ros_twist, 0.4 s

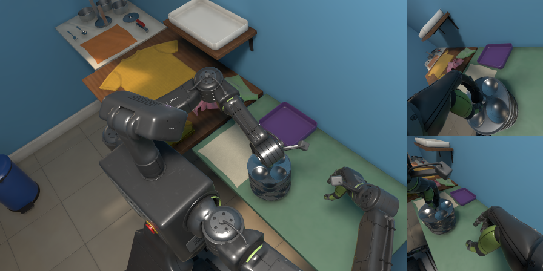R 383 -292 226, -22 45 -86, 90 43 0, 23, tips 15 20 124, 15 74 126, 6 43 74, -10 40 66, -21 39 59. L 371 -69 182, 0 1 -100, -61 -79 -1, 24, tips 15 -27 124, 23 -66 125, 6 -65 125, -10 -40 60, -21 -40 55. Base. Camera -121 -529 1182, 33 55 -77, 72 -67 -18

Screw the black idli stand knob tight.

right_twist: {linear: {x: 0.000, y: 0.000, z: 0.000}, angular: {x: 0.00, y: 0.00, z: 0.00}}
right_gripper: {position: 0.023}
right_thumb: {thumb_x: 0.000, thumb_y: 0.000, thumb_z: 0.000}
right_index: {index_x: 0.000, index_y: 0.000, index_z: 0.000}
right_middle: {middle_x: 0.000, middle_y: 0.000, middle_z: 0.000}
right_ring: {ring_x: 0.000, ring_y: 0.000, ring_z: 0.000}
right_little: {little_x: 0.000, little_y: 0.000, little_z: 0.000}
left_twist: {linear: {x: -0.001, y: 0.003, z: 0.000}, angular: {x: -0.01, y: 0.03, z: -1.77}}
left_gripper: {position: 0.009}
left_thumb: {thumb_x: 0.000, thumb_y: 0.000, thumb_z: 0.000}
left_index: {index_x: 0.000, index_y: 0.000, index_z: 0.000}
left_middle: {middle_x: 0.000, middle_y: 0.000, middle_z: 0.000}
left_ring: {ring_x: 0.000, ring_y: -0.002, ring_z: -0.003}
left_little: {little_x: -0.001, little_y: -0.003, little_z: -0.006}
cmd_vel: {linear: {x: 0.000, y: 0.000}, angular: {z: 0.000}}
